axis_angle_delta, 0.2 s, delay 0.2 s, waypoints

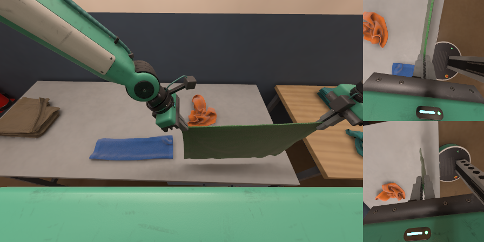R 372 -453 1172, -2 8 -100, -100 0 2, 5. L 375 -11 1159, 0 -47 -88, -100 0 0, 3. Base. Head 0 54. Camera 127 -2 1538, 58 0 -81, 0 -100 0

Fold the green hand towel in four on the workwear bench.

right position: 0.0 0.0 0.0; rotation: 0.37 -0.82 0.44 0.3; gripper: 0.6
left position: 0.0 0.0 0.0; rotation: 0.62 -0.73 -0.27 0.3; gripper: 0.0
base: 0.0 0.0 0.0
